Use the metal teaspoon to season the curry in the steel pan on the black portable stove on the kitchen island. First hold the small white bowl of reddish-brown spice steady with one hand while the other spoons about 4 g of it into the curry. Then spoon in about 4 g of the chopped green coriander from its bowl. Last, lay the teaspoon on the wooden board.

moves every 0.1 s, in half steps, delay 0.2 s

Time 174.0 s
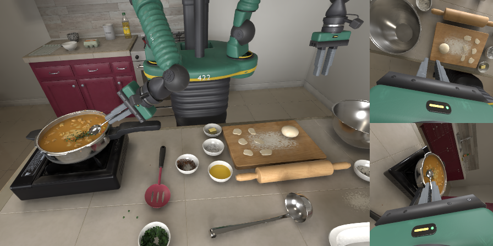C537 R437594378417555508448418523006e467513432 L627590436501599486400500494021e574485490

R579540426449496482500
R580544425447498480500
R580544422447498480500
R579546421446496482500e532538482
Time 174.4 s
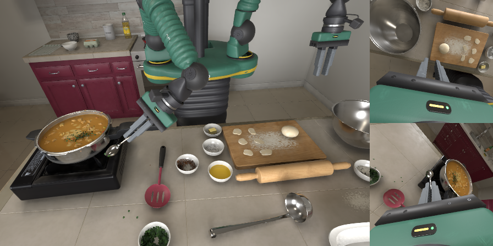C537 R454601361425564484438440550006e473515431 L627590436501599486400500494021e574485490

R579548421447496483500
R579550421449496482500
R576548423454494479500
R564548431463490477500
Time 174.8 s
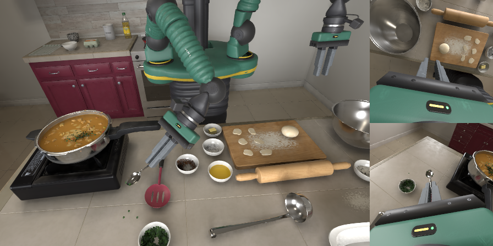C537 R472612343434562459431472567006e480524427 L627590436501599486400500494021e574485490

R535548455491480473500
R502546479522468467500
R476544495544458463500
R462540499553456463500e364508480
